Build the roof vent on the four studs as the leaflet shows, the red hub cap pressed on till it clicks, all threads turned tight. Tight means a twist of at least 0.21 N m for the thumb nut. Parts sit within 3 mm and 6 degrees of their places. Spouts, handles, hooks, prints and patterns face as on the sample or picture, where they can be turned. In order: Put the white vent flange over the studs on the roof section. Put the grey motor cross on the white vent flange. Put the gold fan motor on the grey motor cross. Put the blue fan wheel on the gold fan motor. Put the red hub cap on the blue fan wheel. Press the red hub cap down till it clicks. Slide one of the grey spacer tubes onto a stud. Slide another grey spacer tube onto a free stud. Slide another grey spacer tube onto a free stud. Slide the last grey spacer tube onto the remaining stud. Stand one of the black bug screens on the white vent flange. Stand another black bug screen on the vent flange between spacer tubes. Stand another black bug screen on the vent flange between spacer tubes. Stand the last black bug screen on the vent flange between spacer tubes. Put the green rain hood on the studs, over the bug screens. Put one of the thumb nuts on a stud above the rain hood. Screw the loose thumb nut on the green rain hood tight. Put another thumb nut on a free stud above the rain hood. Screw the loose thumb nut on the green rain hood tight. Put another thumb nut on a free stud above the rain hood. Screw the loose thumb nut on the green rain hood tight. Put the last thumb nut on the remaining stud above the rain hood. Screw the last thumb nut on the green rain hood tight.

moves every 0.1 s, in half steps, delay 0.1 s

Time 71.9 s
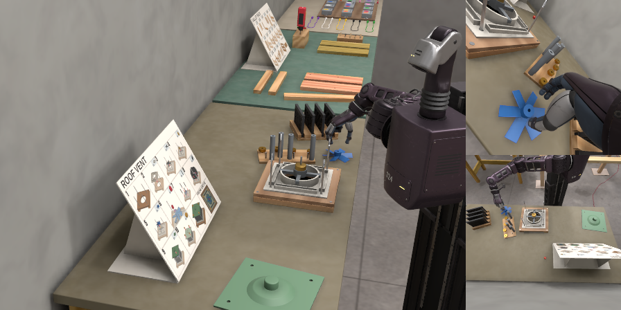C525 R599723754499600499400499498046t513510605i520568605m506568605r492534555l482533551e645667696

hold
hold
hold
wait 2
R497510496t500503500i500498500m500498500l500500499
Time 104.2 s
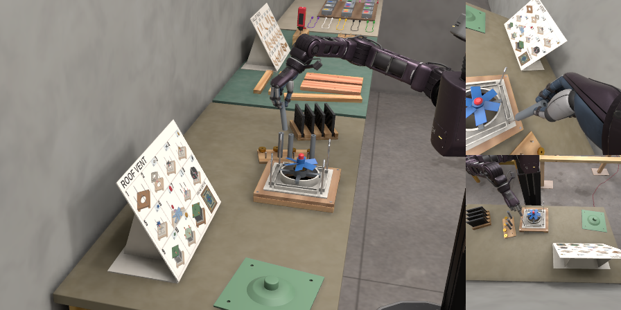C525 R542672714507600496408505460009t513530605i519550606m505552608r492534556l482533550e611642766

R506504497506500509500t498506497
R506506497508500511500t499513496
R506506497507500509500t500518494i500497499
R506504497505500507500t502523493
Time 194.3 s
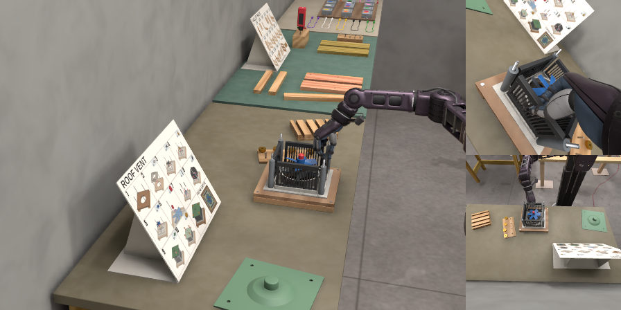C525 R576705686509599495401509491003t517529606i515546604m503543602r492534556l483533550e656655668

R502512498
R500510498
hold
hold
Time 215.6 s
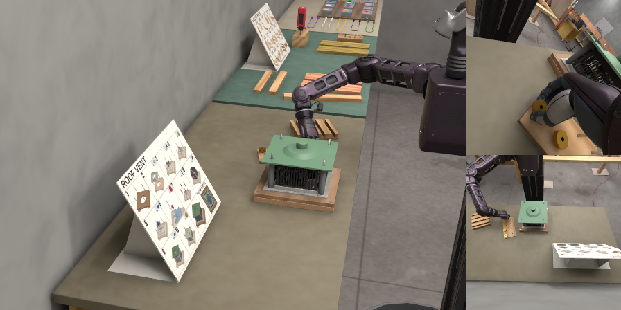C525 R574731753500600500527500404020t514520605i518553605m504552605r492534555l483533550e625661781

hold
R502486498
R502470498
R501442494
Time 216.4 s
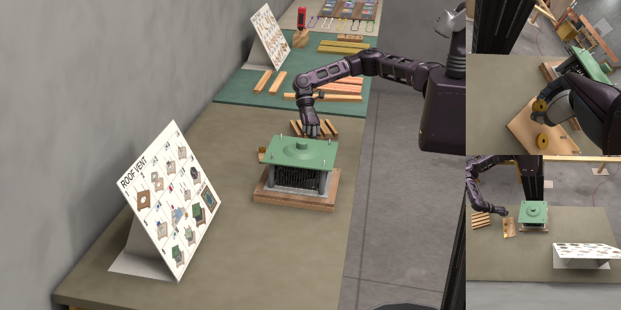C525 R574716751500600500527500404020t514521605i519553605m504553605r492534555l483533550e627655783

R500402433e488426486
R499416417502496500500e480440479
R499430405e474464476
R497446395500496500500e467468469
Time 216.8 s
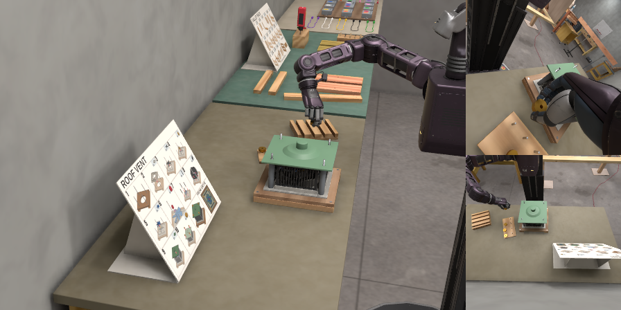C525 R573697739499600501528501404020t514521605i519553605m504553605r492534555l483533550e626642781

R499460389498496498500e462474464
R498472383498494500500e457476456
R497480381500494500500e452486451
R498488383e451492447
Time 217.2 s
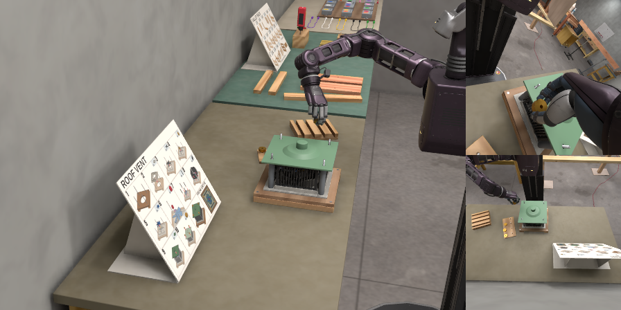C525 R573688718500600501531501405020t514521605i519553605m504553605r492534555l483533550e618636773

R498492383500496500500e450492439
R499494381498494500500e451490433
R499492381e452490427
R499492379500496500500e453492418
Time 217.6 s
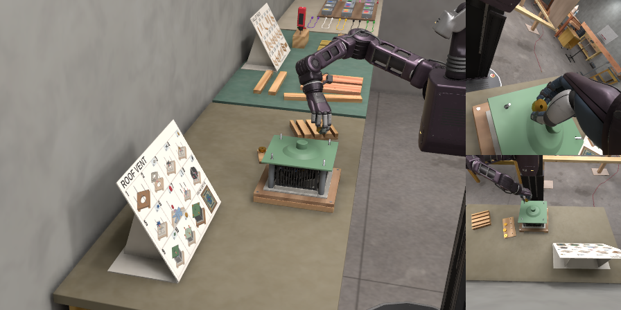C525 R572686696500600501535501406020t514521605i519553605m504553605r492534555l483533550e608634761

R497496381500496500500e456498414
R497508391500496502500e461512421
R499522407498496502500e469520434
R501530441
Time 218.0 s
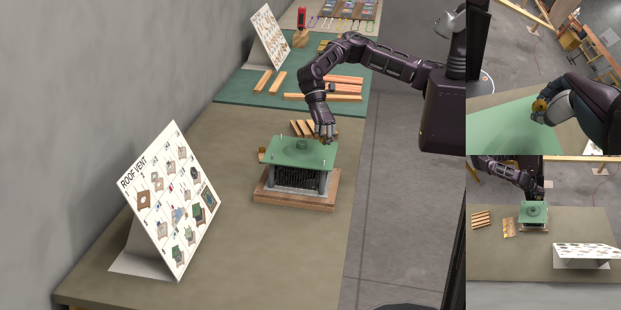C525 R571686673500600501537501407020t514521605i519553605m504553605r492534555l483533550e599634745

R502528473
R501518494500500500500
hold
R502500500
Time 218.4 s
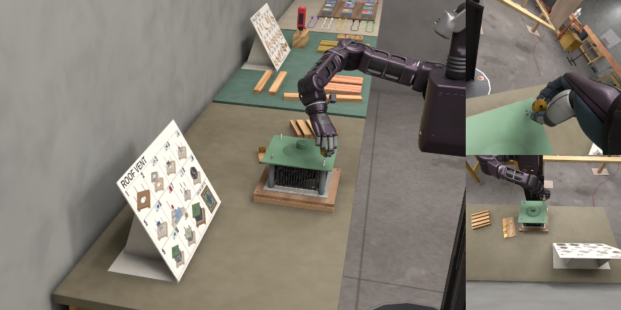C525 R571691665500600501538501408020t514521605i519553605m504553605r492534555l483533550e596637739

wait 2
R502502500
R502506500502500500500
R502510500
R500512500502500500500
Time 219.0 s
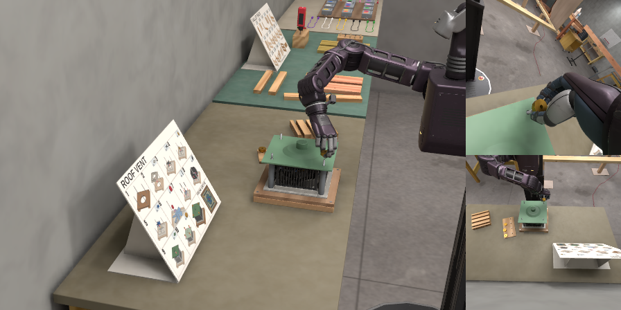C525 R571692665500600501538501408020t514521605i519553605m504553605r492534555l483533550e596638739

R500512498502500500500
R502512498
R502512498
R502512500
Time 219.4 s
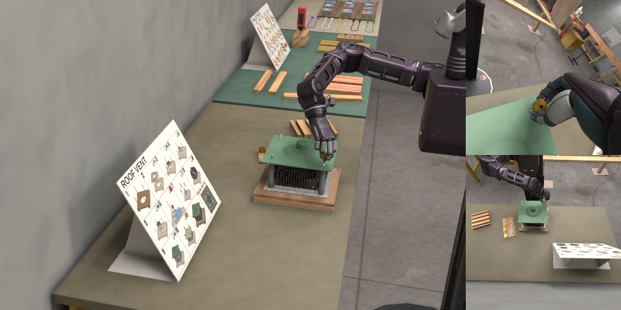C525 R571695665500600502538502408020t514521605i519553605m504553605r492534555l483533550e596639738

R502512500
R502512498
R502512498
R502512498
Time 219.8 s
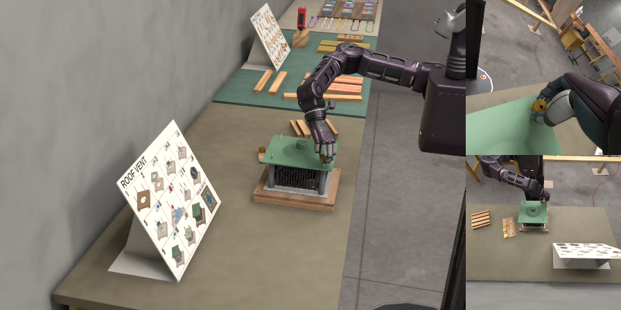C525 R571697666500600502538502408020t514521605i519553605m504553605r492534555l483533550e596640738

R502512498
R502508498
R502506498
R502498498
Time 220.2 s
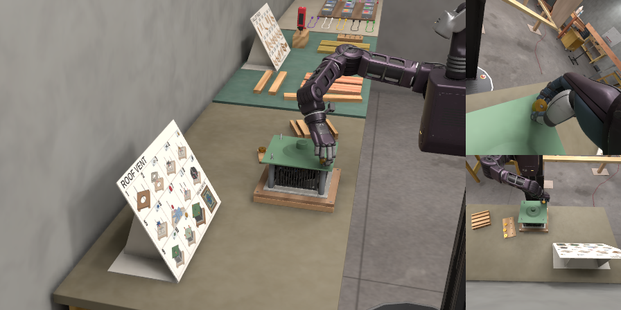C525 R571699666500600502538502408020t513521605i519553605m504553605r492534555l483533550e595642738

hold
hold
R502500498
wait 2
Rt499503500i499500500m500500501
Rt500501500i500499500m500499500
Rt500498500i500502500m500502500
Rt500497499i500504499m500504499
Rt500495499i500508499m500507499
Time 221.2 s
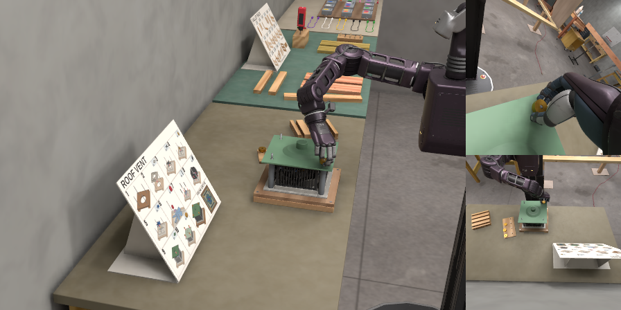C525 R571699665500600502538502408023t513519605i519554606m504554605r492534555l483533550e595642738

Rt500497499i501507500m501506500
Rt499500500
hold
R511500508i501500500
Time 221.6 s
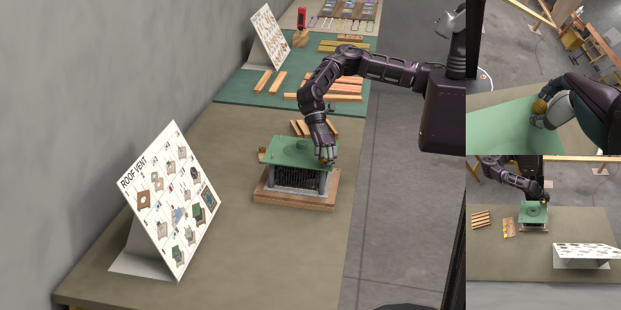C525 R571699665500600502538502408034t513515604i519562605m505561605r492534555l483533550e595642738

R528502524t500501500
R519502527498500500500
R486500516
R454500493498500500500
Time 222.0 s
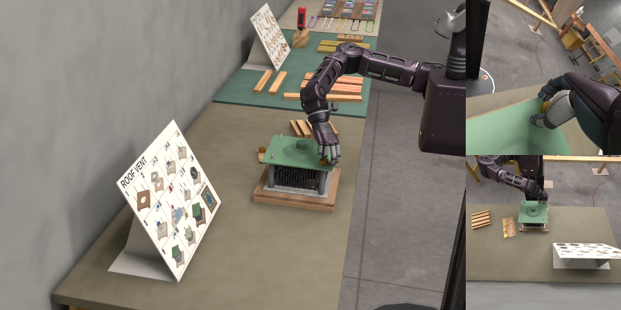C525 R574699669500600502538502408033t513516605i520562605m505561605r492534555l483533550e597641743

R443500473498500500500m500497500
R456502463m500493499e484512450
R482500462i498495500e490502461
R516500471e497490484
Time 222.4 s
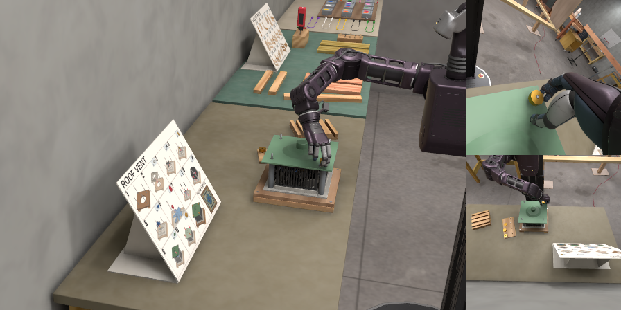C525 R566699666500600500539500408034t513517605i521564605m505562605r492534555l483533550e594645737

R546498487m500501500
R560498507
R557498525
R544500534t506505500
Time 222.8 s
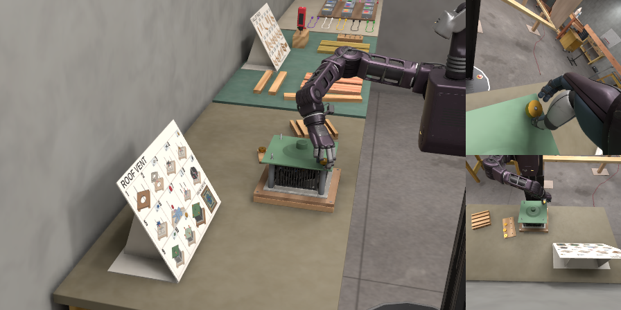C525 R571699663500600501538501408036t507513604i519561606m506562605r492534555l483533550e595642737

R520498535t506507500
R486500525t502503500e504504514
R457500509t500501500e494508487
R446500488t499500500e486512466
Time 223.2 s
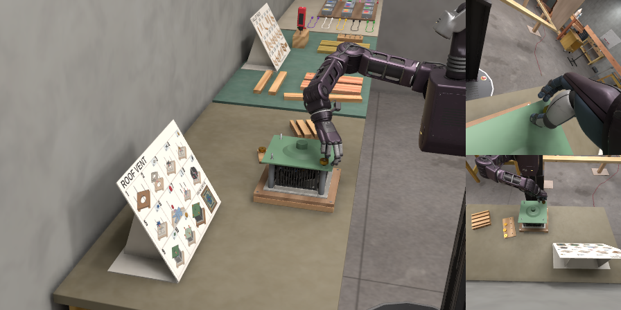C525 R576699669500600500538500408032t514517605i519561606m506562605r492534555l483533550e597642745

R443500473t499499500m499497500e485514454
R458502464m498493499
R482502462i499495499
R516500471m500499500
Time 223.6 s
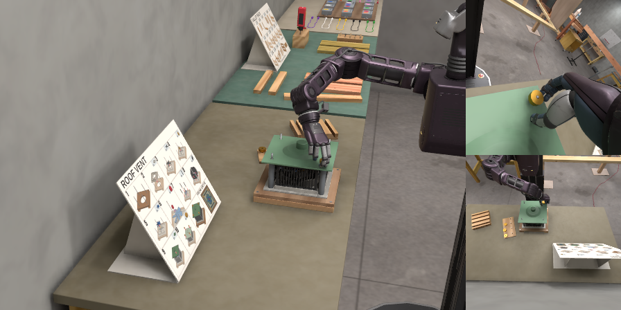C525 R566699666500600500539500408033t513517605i520563606m505562605r492534555l483533550e595644736

R544498487m500501500
R558498507i500501500
R557498525e518476548
R546498533t506504500
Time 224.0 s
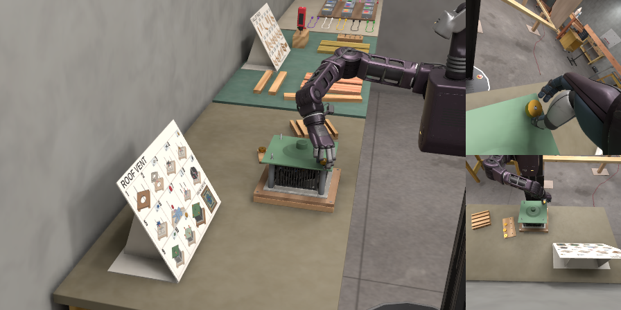C525 R571699663500600501538501408036t507513604i520561605m505562605r492534555l483533550e595643737

R522498535t506507500
R488500524t502503500
R457502509t500501500
R444500489
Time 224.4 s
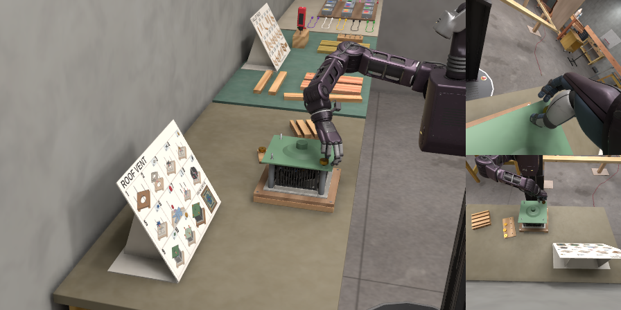C525 R576699669500600500538500408032t513517605i520562605m505562605r492534555l483533550e597641744

R443500473t499499500
R458502464i500499500m500493499
R482502462i499495500m500497500e489500459
R516500471m500499500e497488484
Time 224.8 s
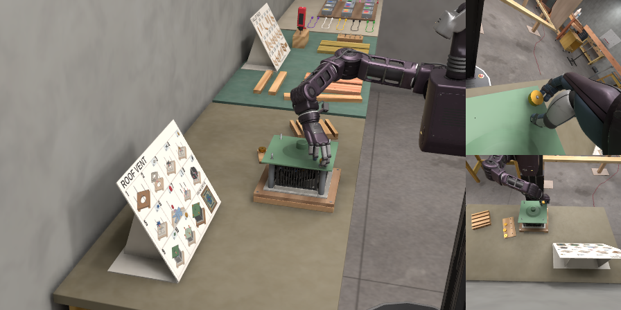C525 R566699666500600500539500408033t513517605i520563605m505562605r492534555l483533550e594645737

R544498487m500501500
R560498507
R559498525i500501500
R544498536t506505500
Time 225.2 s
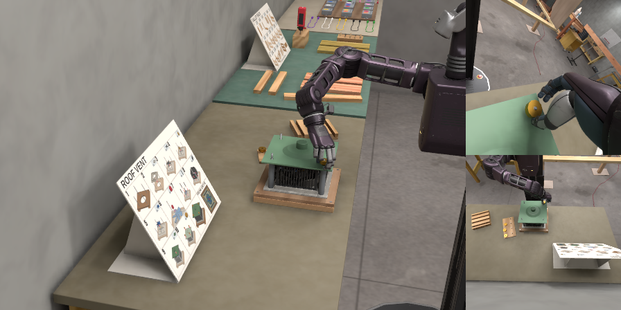C525 R571699663500600501538501408036t507513604i520561606m505562605r492534555l483533550e595642737

R520498535t507508500
R486500525t502503500e507502517
R457500509e494508487
R446500488t499499500e486514466
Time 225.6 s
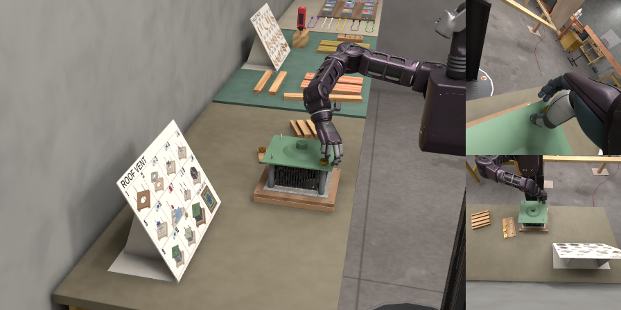C525 R576699669500600500538500408032t514518605i520562606m505562605r492534555l483533550e597642744

R443500473e482516450
R458502464m499493499e484512450
R482500462i499495499e490502461
R516500471m500499500
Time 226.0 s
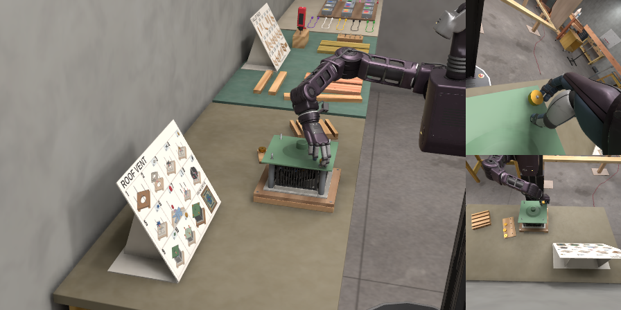C525 R566699666500600500539500408033t513517605i520564606m505562605r492534555l483533550e594644736

R544498487i500499500
R558498507m500501500
R559498525
R546500535t506504500
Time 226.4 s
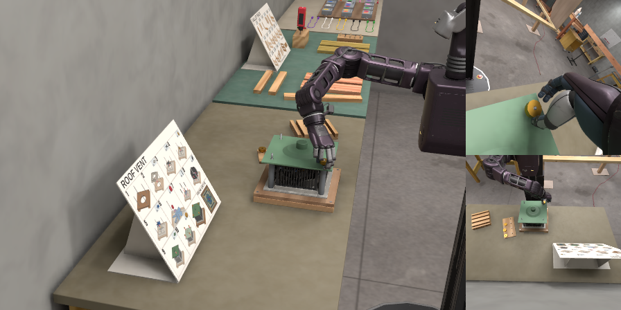C525 R571699663500600501538501408036t507513604i520561605m505561605r492534555l483533550e595642737

R522498535t506507500e514492536
R486500525t502502500e504500512
R457500509
R446500488t499500500
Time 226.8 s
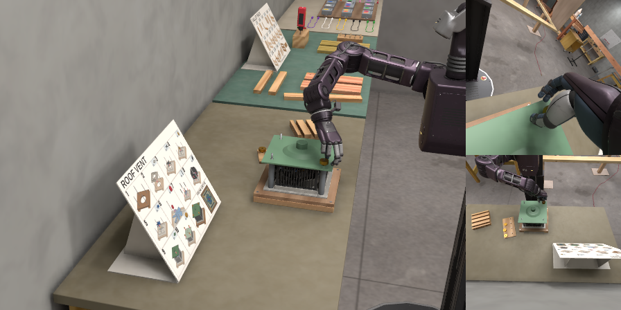C525 R576699669500600500538500408032t513517605i520561605m505562605r492534555l483533550e597641744

R443500473
R456502464m499493499
R480502463
R516500471m500499500
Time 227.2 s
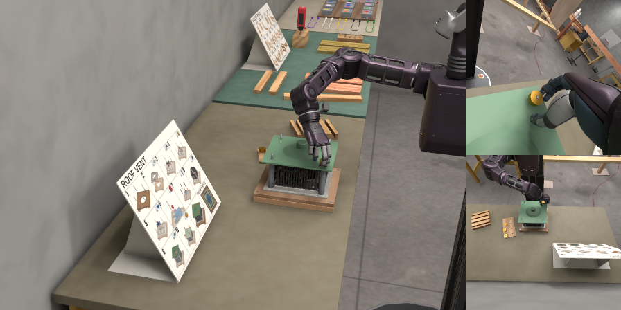C525 R566699666500600500539500408033t513517605i520563606m505562605r492534555l483533550e594645736

R546498487m500501500e506480513
R558498507
R557498525
R546500535t507504500
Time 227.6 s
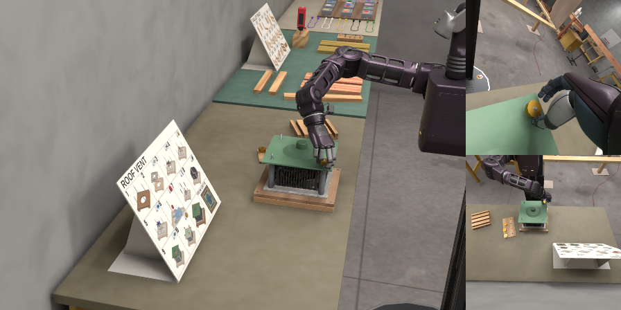C525 R571699663500600501538501408036t507513604i520561605m505562605r492534555l483533550e595642737

R522498535t507507500
R486500525t502502500
R457500509
R444500489t499500500e486514466
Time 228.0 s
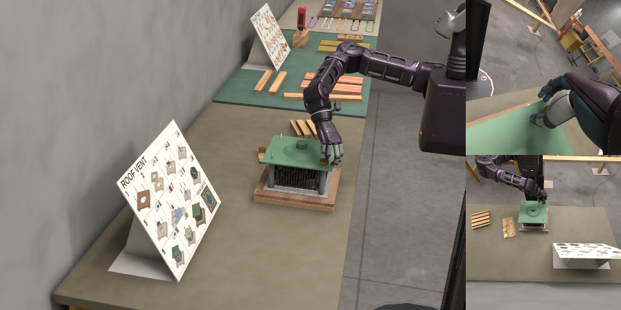C525 R576699669500600500538500408032t514518605i520561605m505562605r492534555l483533550e597642744

R443500473e484510452
R455502471m499493499e487506454
R475500482
Rm500499500
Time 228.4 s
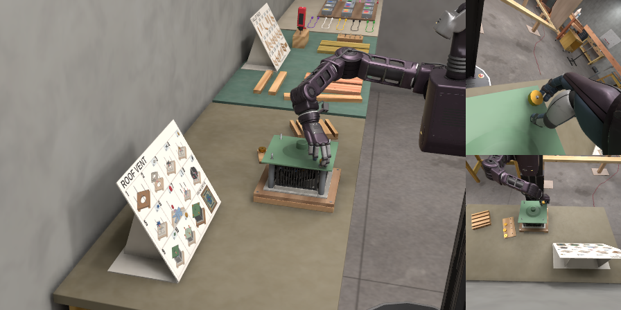C525 R566699666500600500539500408033t513517605i520563606m505562605r492534555l483533550e595644737

Rm500501500
Rm500501500
R501500496
R506500485
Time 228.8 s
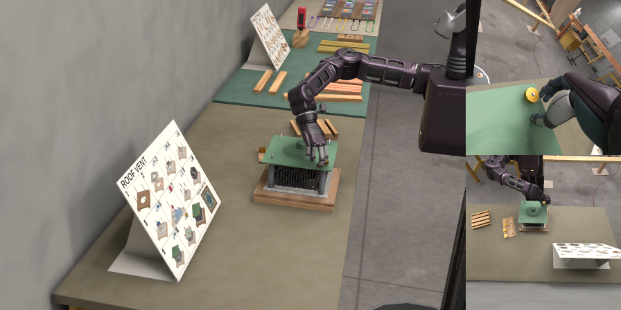C525 R565699665500600500539500408032t513517605i520561605m505562605r492534555l483533550e594644735

R514500475
R535500480
R552498496
R557498517
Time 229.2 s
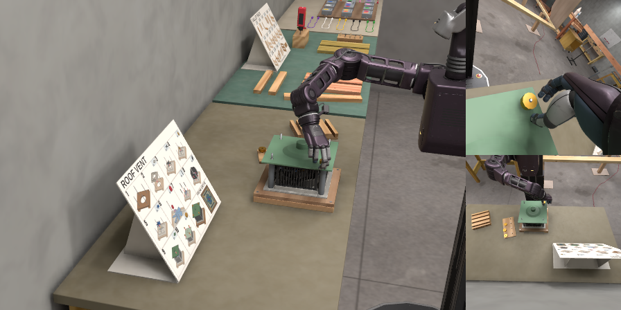C525 R568699662500600501539500408032t513517605i520561605m505562605r492534555l483533550e594644735

R556500532e518482550
R536498537t508505500e514488540
R507498531t505505500
R470500517t501501500
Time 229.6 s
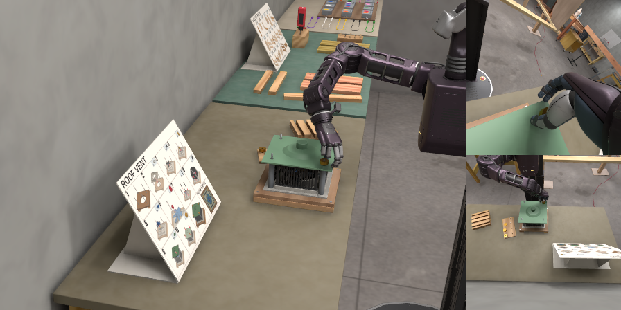C525 R577699667500600500538500408033t512516605i520561605m505562605r492534555l483533550e597640743

R447502500t499500500
R444502481
R446502468m499495499
R468500463m499494499e487504454
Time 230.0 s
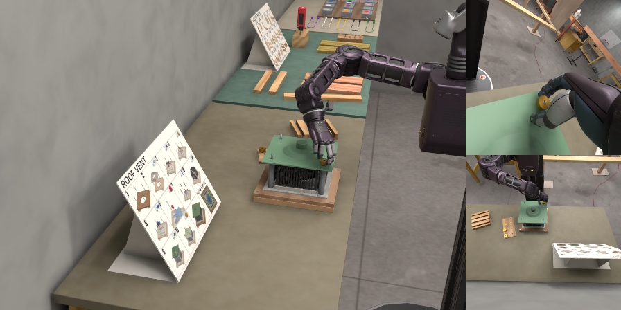C525 R570699668501600500539500408036t513517605i521565606m506566606r492534555l483533550e596644740

R497500466m500499500e493494471
R533498479e502488502
R554498495e508484523
R559498517e515478542
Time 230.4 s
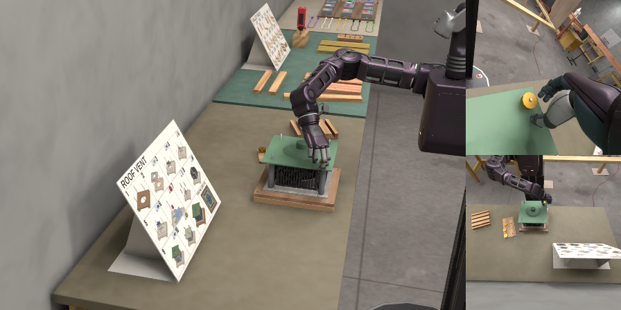C525 R568699662500600501539500408032t513517605i520561605m505561605r492534555l483533550e594644735

R553500530
R534500535t507506500
R505498532t504505500
R471500519t501501500
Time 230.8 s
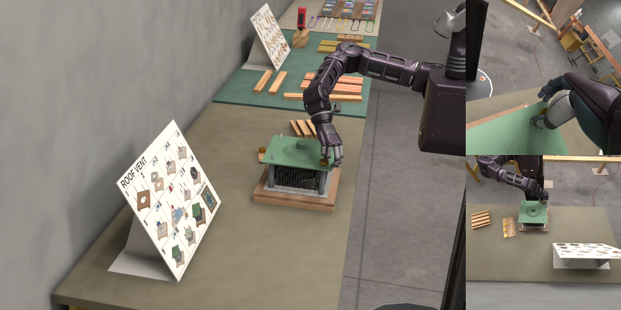C525 R577699667500600500538500408033t512516605i520561605m505562605r492534555l483533550e597640743

R447500500
R444500479
R446502466t499500500m499495499
R468502463m499494499e486502452
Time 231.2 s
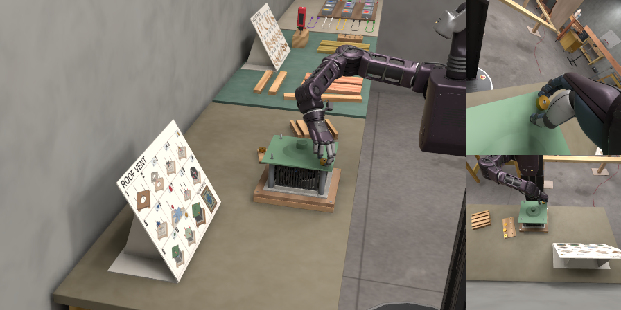C525 R570699668501600500539500408036t513517605i521565606m506566606r492534555l483533550e596644740

R497502466m500499500
R533498479
R554498495
R559498517
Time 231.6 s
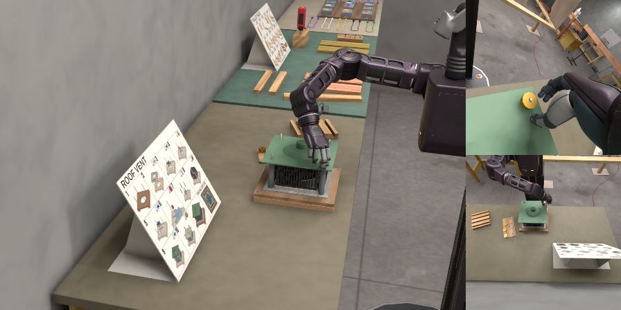C525 R567699662500600501539500408032t512517605i520561605m505561605r492534555l483533550e594643734

R554500532t504502500
R534498535t508506500e517488544
R505498532e510496527
R470500517t501501500e501508504
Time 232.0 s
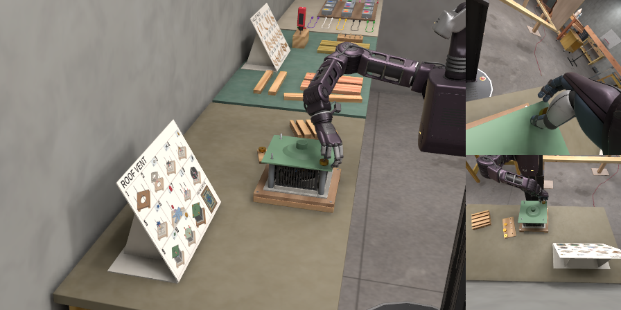C525 R577699667500600500538500408033t512516605i520561605m506562605r492534555l483533550e597641743

R449500500e491516481
R444500479t499500500e483516456
R446502468e481514446
R468502463m499494499
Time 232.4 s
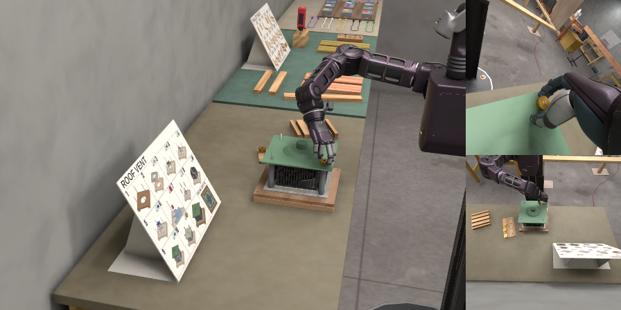C525 R570699668500600500539500408036t513517605i521564606m506566606r492534555l483533550e596643740

R497500466m499498499
R531498479
R554498495m500501500
R559498517
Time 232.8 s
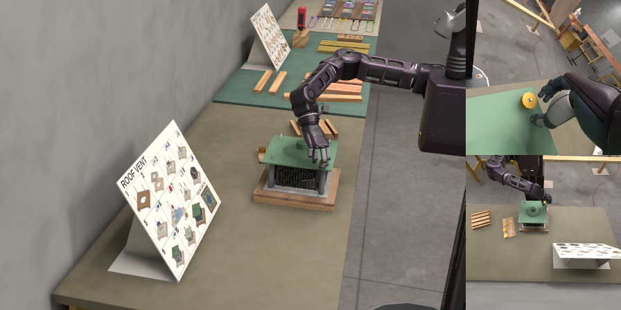C525 R567699662500600501539500408031t513517605i520561605m505561605r492534555l483533550e594644734

R555500530e518482548
R536500535t507506500e517488544
R505498532t504505500e511498529
R471500519t501501500e498510502
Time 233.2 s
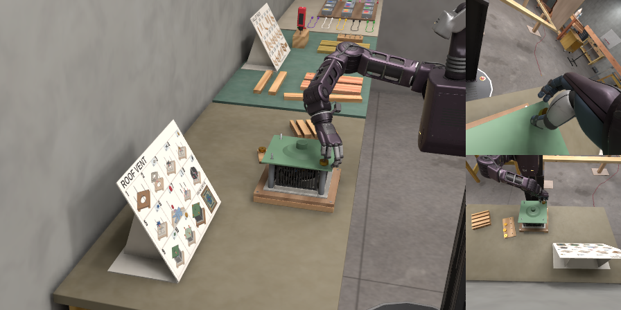C525 R577699667500600500538500408033t512516605i520561605m505562605r492534555l483533550e597640743

R447500500e491514479
R444502479
R446502466m499495499
R468502463m499494499
